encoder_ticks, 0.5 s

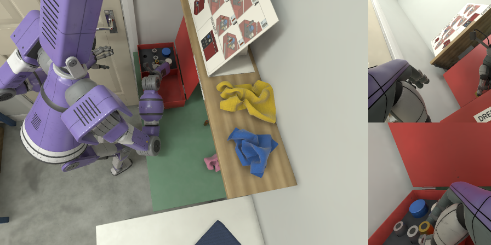R joints 43 24 -43 120 9 -55 92, 487 47 88, 20 80 -57, 96 -27 -4, 9, tips 16 29 124, 16 61 125, 7 45 63, -10 43 56. L joints -34 13 9 129 -5 38 19, 285 200 101, 90 -22 -37, -36 9 -93, 96, tips 15 12 123, 21 -106 124, 4 -106 125, -13 -107 122. Torso joints 419. Base. Camera 43 -539 1113, 30 21 -93, 76 -64 11
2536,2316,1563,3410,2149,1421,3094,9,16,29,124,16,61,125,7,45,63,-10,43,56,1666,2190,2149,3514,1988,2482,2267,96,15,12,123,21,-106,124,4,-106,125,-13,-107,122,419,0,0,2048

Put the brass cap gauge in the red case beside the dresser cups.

2527,2315,1562,3397,2142,1440,3092,0,17,45,119,18,46,120,7,45,63,-10,43,56,1665,2190,2149,3514,1988,2482,2266,96,15,12,123,21,-106,124,4,-106,125,-13,-107,122,419,0,0,2048
